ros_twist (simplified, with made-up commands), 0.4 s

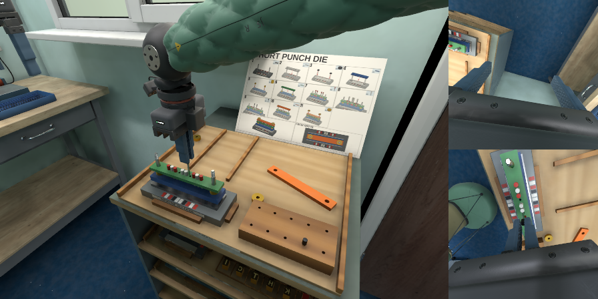R 645 60 147, 0 0 -100, 100 -9 0, 7. L 589 405 324, 0 0 -100, 0 100 0, 110. Base. Camera 309 -171 431, 76 32 -56, 37 -93 -3

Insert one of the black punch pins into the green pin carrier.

right_twist: {linear: {x: 0.001, y: 0.000, z: -0.007}, angular: {x: 0.00, y: 0.00, z: 0.00}}
right_gripper: {position: 0.000}
left_twist: {linear: {x: 0.001, y: -0.001, z: 0.000}, angular: {x: 0.00, y: 0.00, z: 0.00}}
left_gripper: {position: 0.110}
cmd_vel: {linear: {x: 0.000, y: 0.000}, angular: {z: 0.000}}
